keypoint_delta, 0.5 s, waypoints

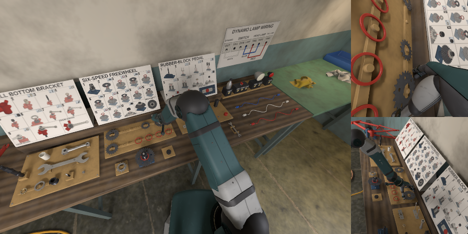R -101 770 605, 26 87 41, -88 4 48, 96, tips 15 -2 124, 23 123 116, 4 116 124. Base. Camera 796, 0 77 64, 100 0 0

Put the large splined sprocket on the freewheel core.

R500506500500499500500499500t500499500i500499500m500495501 B500500500
